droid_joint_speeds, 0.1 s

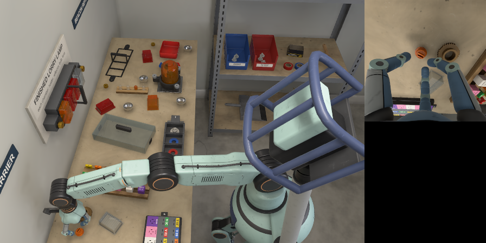R joints -10 67 32 -2 73 125, 676 125 67, 0 -1 -100, -41 -91 1, 31, tips 0 -43 147, 12 7 147, -12 7 146. Torso joints 271. Base. Camera 240 658 1323, 4 -65 -76, -100 -6 0

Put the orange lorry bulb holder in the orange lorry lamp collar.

[0.00, 0.14, -0.05, 0.00, -0.09, 0.00, 0.78, 0.000, 0.000, 0.000, 0.000, 0.000, 0.000, 0.000, 0.000, 0.000, 0.000, 0.000, 0.000, 0.00]
